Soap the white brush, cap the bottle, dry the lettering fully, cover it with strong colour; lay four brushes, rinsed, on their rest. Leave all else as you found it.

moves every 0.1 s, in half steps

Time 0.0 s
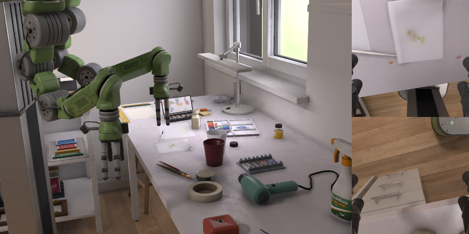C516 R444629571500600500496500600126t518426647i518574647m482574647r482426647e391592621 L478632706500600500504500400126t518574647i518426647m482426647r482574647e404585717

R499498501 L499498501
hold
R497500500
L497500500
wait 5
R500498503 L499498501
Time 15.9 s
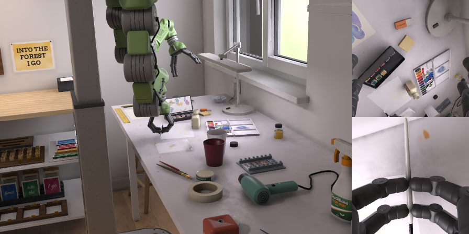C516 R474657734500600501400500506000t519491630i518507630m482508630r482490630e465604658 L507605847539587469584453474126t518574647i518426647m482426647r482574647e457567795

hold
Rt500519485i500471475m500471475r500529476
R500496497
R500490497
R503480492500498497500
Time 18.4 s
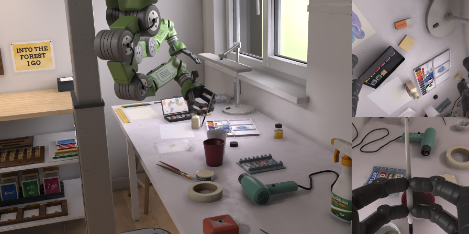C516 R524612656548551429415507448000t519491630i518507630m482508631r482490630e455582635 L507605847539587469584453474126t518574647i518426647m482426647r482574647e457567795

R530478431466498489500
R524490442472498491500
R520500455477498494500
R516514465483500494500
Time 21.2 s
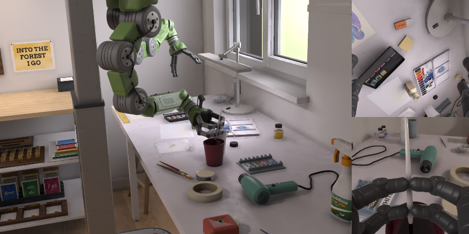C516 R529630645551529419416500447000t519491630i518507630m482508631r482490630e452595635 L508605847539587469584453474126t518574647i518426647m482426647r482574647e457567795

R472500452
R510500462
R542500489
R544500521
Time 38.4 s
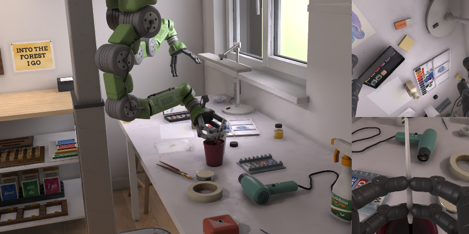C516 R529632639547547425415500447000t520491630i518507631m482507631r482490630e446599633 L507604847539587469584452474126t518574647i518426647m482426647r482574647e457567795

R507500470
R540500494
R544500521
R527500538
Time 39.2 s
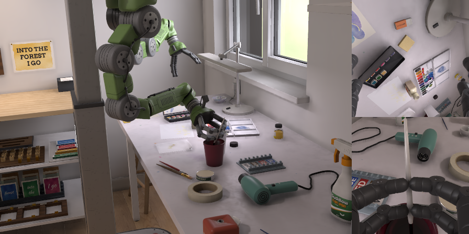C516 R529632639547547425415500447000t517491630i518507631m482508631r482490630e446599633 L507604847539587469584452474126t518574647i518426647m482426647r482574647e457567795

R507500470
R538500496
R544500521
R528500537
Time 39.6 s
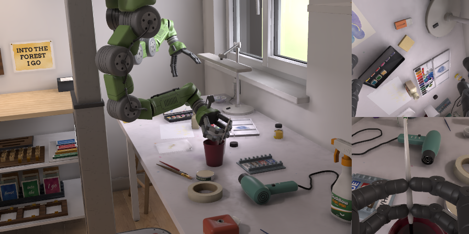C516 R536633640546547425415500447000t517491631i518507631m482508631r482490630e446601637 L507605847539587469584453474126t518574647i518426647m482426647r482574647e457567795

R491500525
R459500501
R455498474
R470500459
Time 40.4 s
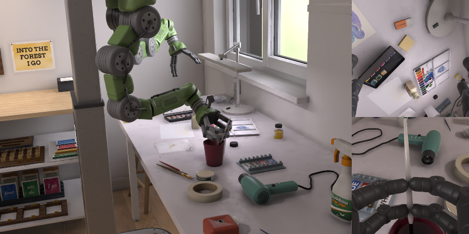C516 R536633640546547425415500447000t517491631i518507631m482508631r482490630e447601637 L507605847539587469584453474126t518574647i518426647m482426647r482574647e457567795

R493500524
R459500501
R453498473
R469500458
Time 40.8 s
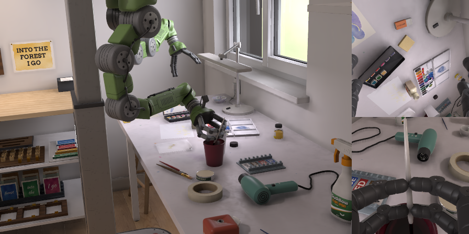C516 R529632639547547425415500447000t517491631i518507631m482508631r482490630e445599633 L507604847539587469584452474126t518574647i518426647m482426647r482574647e457567795

R507500470
R538500496
R544500524
R530500538
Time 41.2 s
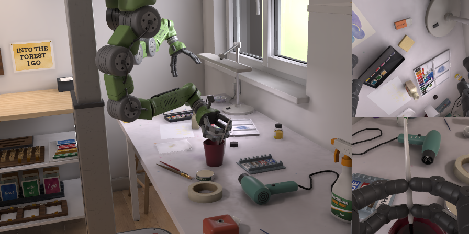C516 R536633640546547425415500447000t517491631i518507631m482508631r482490630e447601637 L507605847539587469584453474126t518574647i518426647m482426647r482574647e457567795

R493500524
R459500501
R453498473
R469498460
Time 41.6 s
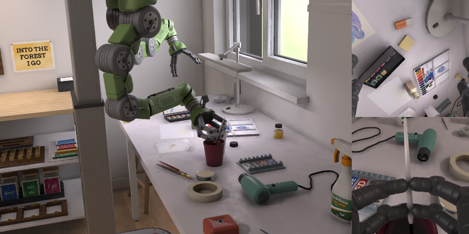C516 R529632639547547425415500447000t517491631i518507631m482508631r482490630e446599633 L507604847539587469584452474126t518574647i518426647m482426647r482574647e457567795

R500500480
R525502509t502520484
R525500514
hold
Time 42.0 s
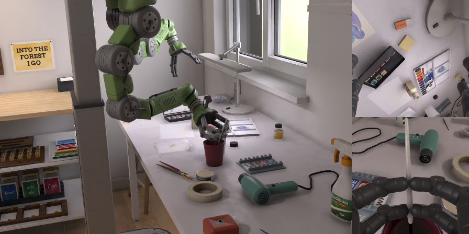C516 R533632639546547425415500447000t519491630i518507631m482507631r482490631e446600635 L508605847539587469584453474126t518574647i518426647m482426647r482574647e457567795

hold
hold
hold
hold
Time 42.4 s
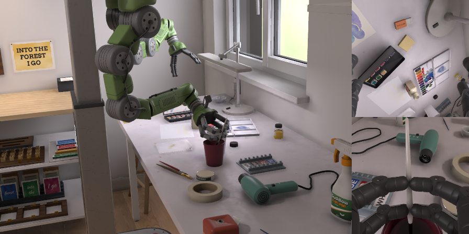C516 R533632639547547425415500447000t520491630i518507631m482507631r482490631e446600635 L507604847540587469584452474126t518574647i518426647m482426647r482574647e457567795

R499490499
R499478499
R499462499
R500446497
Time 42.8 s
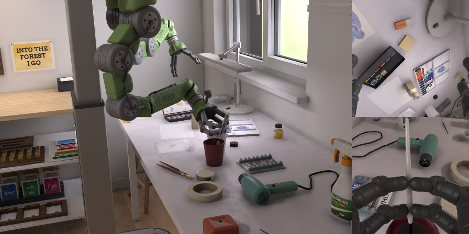C516 R533626639547547425415500447000t520491630i518507631m482507631r482490631e446599635 L507605847539587469584453474126t518574647i518426647m482426647r482574647e457567795

R500438497
R501434496
R507442493506502503500
R517454492513502504500
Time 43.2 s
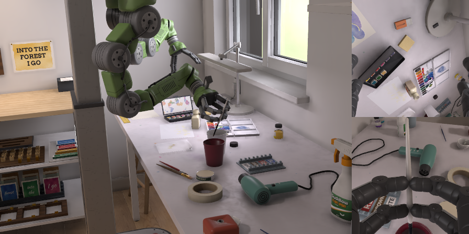C516 R534613639545550427415501448000t520491630i518507631m482507631r482490631e447597636 L507605847539587469584452474126t518574647i518426647m482426647r482574647e457567795

R530472487520504509500
R541486482525506511500
R552500479530508516500
R559508477531508520500
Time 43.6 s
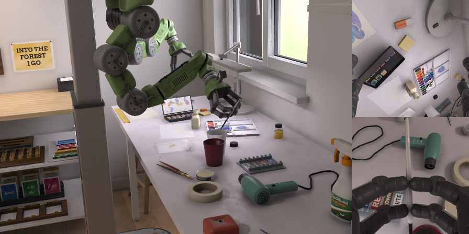C516 R544612635535568436412501452000t520491630i518507631m482507631r482490631e453598646 L507605847540587469584452474126t518574647i518426647m482426647r482574647e457567795

R564510479527508524500
R565508483520506528500
R561504487511502531500
R555500490504500533500
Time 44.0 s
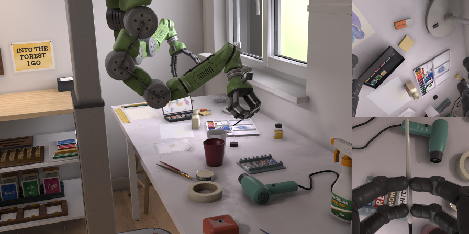C516 R557614632516582444412487455000t520491630i518507631m482507631r482490631e475594654 L508605847539587469584453474126t518574647i518426647m482426647r482574647e457567795

R547498493501498533500
R541498496500498528500
R531508497503500525500
R521520499507504524500
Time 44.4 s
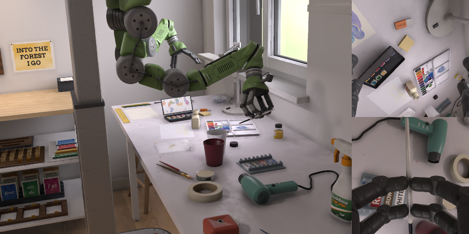C516 R565615632497584446417468455000t520491630i518507631m482507631r482490631e492585656 L507605847539587469584453474126t518574647i518426647m482426647r482574647e457567795

R510538499513510521500e544470496 Le501502501
R499558499521516518500
R483580500528524517500
R470596501534530514500
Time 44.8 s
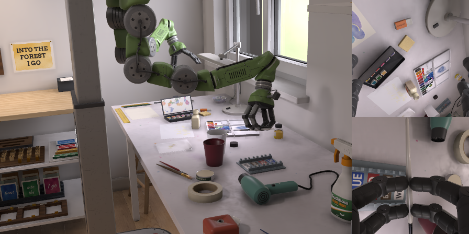C516 R563630633477590462416462462000t520491630i518507631m482507631r482490631e501581654 L507605847539587469584452474126t518574647i518426647m482426647r482574647e457567795

R463596500533530510500
R462588499530530507500
R469564500523522506500
R477542500514514503500
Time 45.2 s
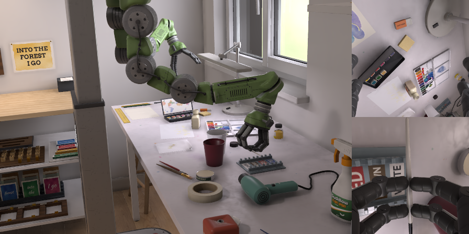C516 R556647634466593486411464471000t520491630i518507631m482507631r482490631e500589649 L507604847539587469584453474126t518574647i518426647m482426647r482574647e457567795

R490518499507508501500
R496504499
R500500500501500499500t498519484i501471475m501471472r501529478
R499500499
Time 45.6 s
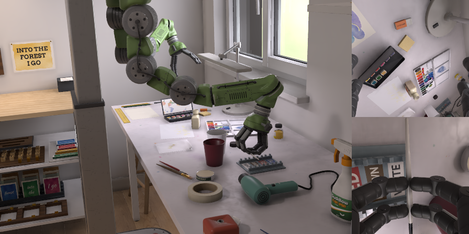C516 R556649634466593489411464473000t518491630i518507631m482508631r482490631e500590648 L507605847539587469584453474126t518574647i518426647m482426647r482574647e457567795

Ri501471475m501471472r501529478
Ri501471475m501471472r501529478
Ri501471475m501471472r501529478
R499498499
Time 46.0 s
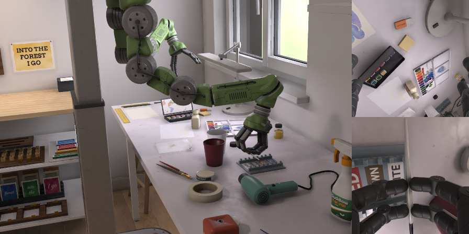C516 R555649634466593489411464473000t517491631i518507631m482508631r482490630e500590648 L507605847539587469584453474126t518574647i518426647m482426647r482574647e457567795

hold
hold
R499504499
R499512499
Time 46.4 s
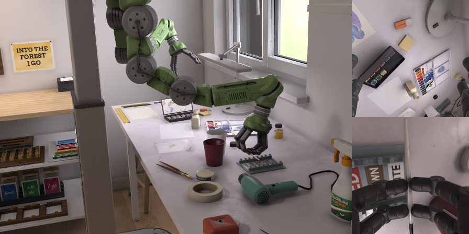C516 R556649634466593489411464472000t517491631i518507631m482508631r482490630e500591648 L507605847539587469584453474126t518574647i518426647m482426647r482574647e457567795

R500522500e504506501
R500530500e504506501
R500532500
R500528500
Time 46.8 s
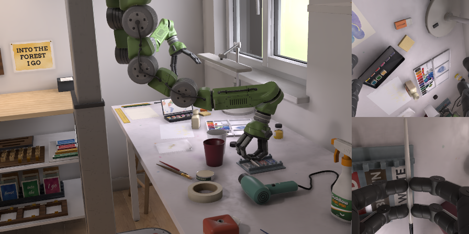C516 R556656634466593489411464473000t517491631i518507631m482508631r482490630e500592648 L507605847539587469584453474126t518574647i518426647m482426647r482574647e457568795

R500522500
R499516499
R499510499
R499508499
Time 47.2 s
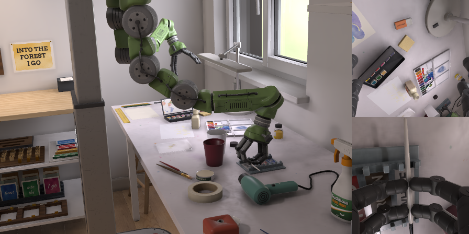C516 R556659634466593489411464473000t517491631i518507631m482508631r482490630e501594648 L507605847539587469584453474126t518574647i518426647m482426647r482574647e457567795

hold
hold
hold
Rt501516488i500477482m500476480r500523485
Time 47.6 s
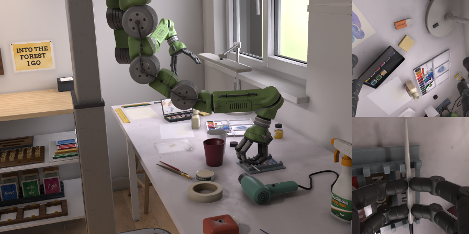C516 R556660634466593489411464473000t517491631i518507631m482508631r482490630e501594648 L507605847539587469584453474126t518574647i518426647m482426647r482574647e457567795

Rt501506496i500491495m500490494r500509496
Rt500499500i500500501m500500501r500501500
Rt500498500i500501500m500501500r500499500
Rt500498500i500502500m500502500r500498500
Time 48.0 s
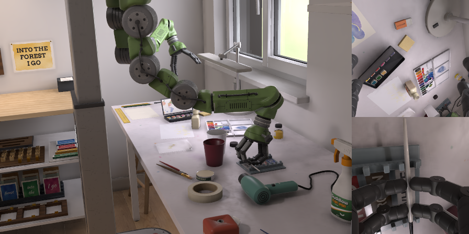C516 R556659634466593489411464473002t517489631i518507631m482509631r482489631e501594648 L507605847539587469584452474126t518574647i518426647m482426647r482574647e457567795

Rt500497500i500503500m500503500r500497500
Rt500494500i500508500m500508500r500494500
Rt501493500i500510500m500509500r500493500
Rt501496499m500507499
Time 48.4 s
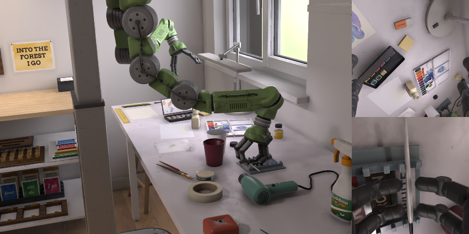C516 R556660634466593489411464473016t517483631i518515631m482516631r482483631e501594648 L508605847539587469584453474126t518574647i518426647m482426647r482574647e457567795

Rt501498500r500497500
hold
hold
hold
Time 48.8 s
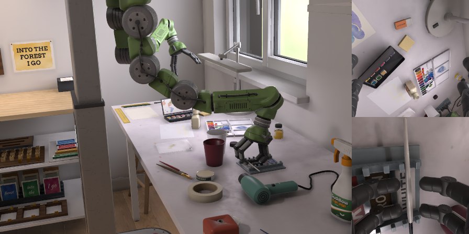C516 R556660634466593489411464473020t518482631i518518631m482518630r482482631e501594648 L507605847539587469584453474126t518574647i518426647m482426647r482574647e457567795

hold
R499492499
R499484499
R499472499
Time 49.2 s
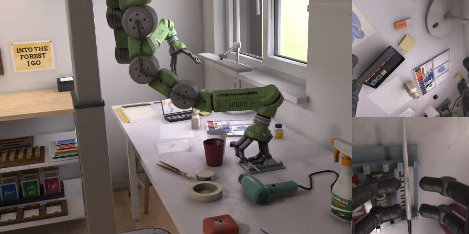C516 R556657634466593489411464473020t518482631i518518631m482518630r482482631e500594648 L507605847539587469584453474126t518574647i518426647m482426647r482574647e457567795

R499462499
R499456499
R499456499
R499464499
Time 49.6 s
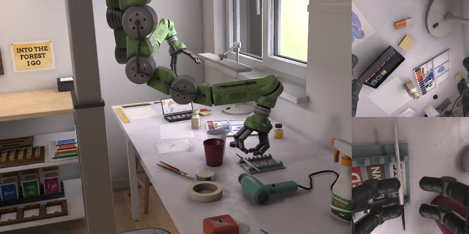C516 R556648634467594489411465472020t518482631i518518631m482518630r482482631e500590648 L507605847539587469584453474126t518574647i518426647m482426647r482574647e457567795

R499476499
R499488499e503478500 Le501502501
R499496499
hold
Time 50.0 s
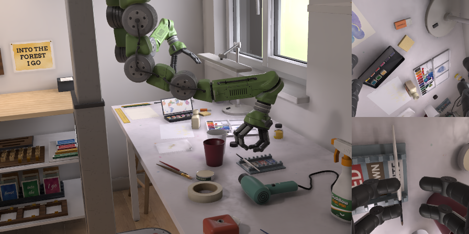C516 R556646634466593489411464473020t518482631i518518631m482518630r482482631e500586648 L507605847539587469584453474126t518574647i518426647m482426647r482574647e457568795

hold
hold
Rt500494506i500506506m500506507r500494506
Rt500480514i500523515m500523516r500477515
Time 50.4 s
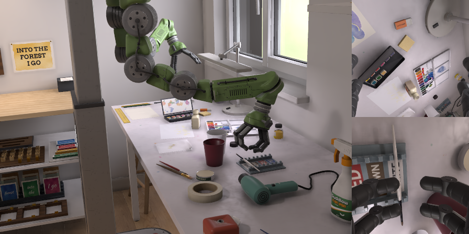C516 R556646634466593489411464473026t518479634i518521634m482521634r482479634e500586648 L507605847539587469584453474126t518574647i518426647m482426647r482574647e457568795

Rt500461516i500543516m500543517r500457516
Rt500454510i500548509m500548509r500452509
Rt500468503
Rt500480498i500518498m500518498r500482498
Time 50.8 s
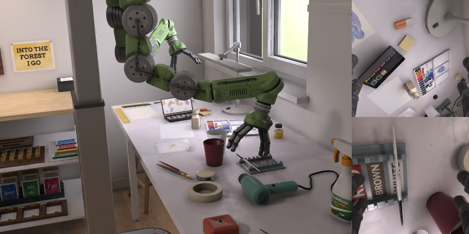C516 R556646634466593489411464473122t518432648i518570647m482570648r482430647e500586648 L507605847539587469584453474126t518574647i518426647m482426647r482574647e457568795

hold
hold
R506484503496500496500t500505500i500497500m500497500r500503500
R516468507489502489500t500513500i500491500m500491500r500509500
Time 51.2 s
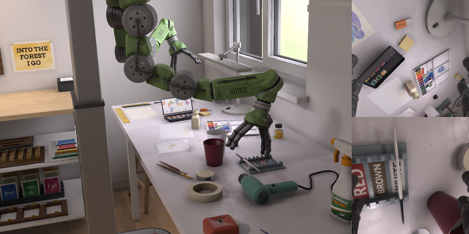C516 R557643635468594486410466474126t518429647i518572647m482572647r482428647e500585649 L508605847539587469584453474126t518574647i518426647m482426647r482574647e457568795

R523444517484504479500t500513500i500488500m500489500r500512500
R525424528483504469500t500510499i500489499m500490499r500511499
R518416541487502462500t500506500i500489500m500490500r500511500
R508420551493500459500t500504500i500489500m500490500r500511500
